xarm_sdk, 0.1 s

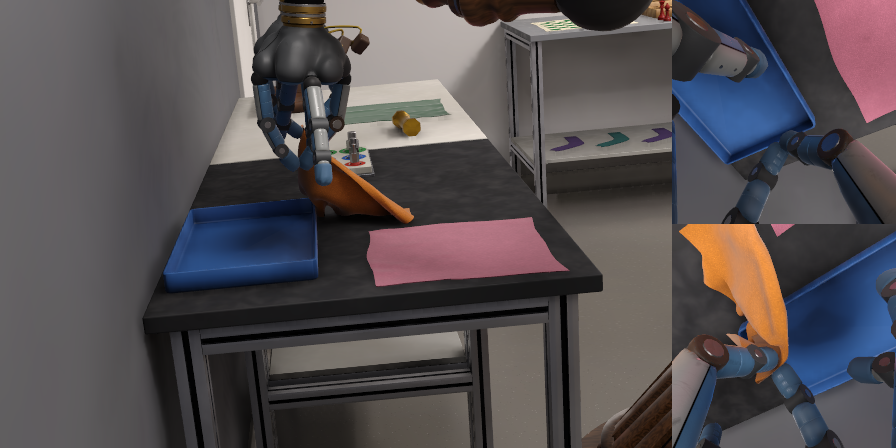R 704 -9 959, 12 -1 -99, 96 25 12, 0, tips 0 -21 176, 115 0 177, 0 -2 173, -116 0 177. L 695 185 958, 13 0 -99, -96 -25 -13, 0, tips 0 8 178, 133 0 168, 0 -8 179, -131 0 168. Base. Camera 644 1527 1255, 1 -96 -28, -100 2 -9
right.set_servo_cartesian([703.6, -8.8, 958.9, 173.3, 2.3, 104.2])
right.set_gripper_position(0)
right.move_thumb(0.0, -21.3, 175.9)
right.move_index(115.5, -0.1, 177.2)
right.move_middle(0.0, -2.1, 173.1)
right.move_ring(-115.8, -0.2, 176.9)
left.set_servo_cartesian([695.0, 184.6, 957.9, -172.8, -2.0, -75.9])
left.set_gripper_position(0)
left.move_thumb(0.0, 8.0, 178.3)
left.move_index(133.1, 0.0, 168.2)
left.move_middle(0.2, -8.3, 179.1)
left.move_ring(-131.5, 0.0, 168.5)
base.move(0.0, 0.0, 0.0)

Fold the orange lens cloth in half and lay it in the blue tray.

right.set_servo_cartesian([707.4, -6.8, 957.6, 172.3, 2.0, 104.1])
right.move_thumb(0.0, -17.1, 174.6)
right.move_index(115.1, 0.0, 177.3)
right.move_middle(-0.2, -7.3, 169.6)
left.set_servo_cartesian([696.7, 187.2, 958.0, -172.5, -2.0, -75.9])
left.move_thumb(0.0, 5.2, 176.7)
left.move_index(138.0, 0.0, 163.7)
left.move_middle(0.2, -3.5, 176.4)
left.move_ring(-131.9, 0.0, 168.0)
base.move(0.0, -0.1, 0.0)
